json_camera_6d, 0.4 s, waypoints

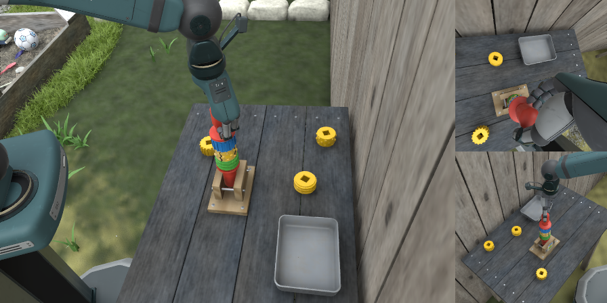R -16 -78 756, -14 17 98, 39 91 -10, 50, tips 15 14 124, 21 79 125, 4 79 125. Camera 1533, -12 -68 -72
{"arm": {"position": [-0.016, -0.078, 0.756], "rotation": [0.908, -0.372, 0.192, 0.395, 0.913, -0.100], "gripper": 0.050, "thumb": [0.015, 0.014, 0.124], "index": [0.021, 0.079, 0.125], "middle": [0.004, 0.079, 0.125]}}

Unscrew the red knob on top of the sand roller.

{"arm": {"position": [-0.019, -0.077, 0.755], "rotation": [0.846, 0.302, -0.440, -0.336, 0.942, 0.000], "gripper": 0.050, "thumb": [0.015, 0.014, 0.124], "index": [0.021, 0.079, 0.125], "middle": [0.004, 0.078, 0.125]}}
